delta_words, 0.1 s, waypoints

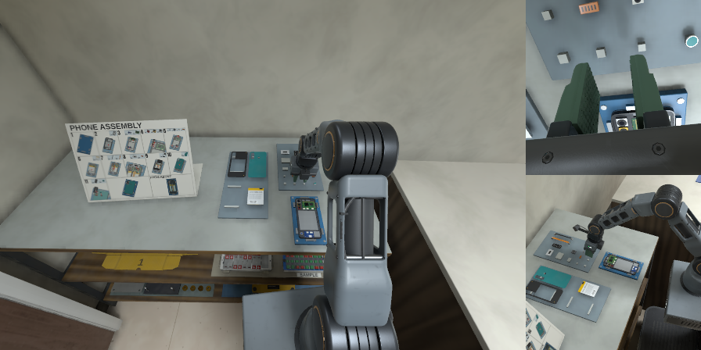R 147 626 576, -4 98 20, 100 4 -1, 29. Base. Head -6 47. Camera 691, 0 73 68, 100 0 0

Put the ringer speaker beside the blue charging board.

R right 3 down 7 away 70 tipright 1 E499500
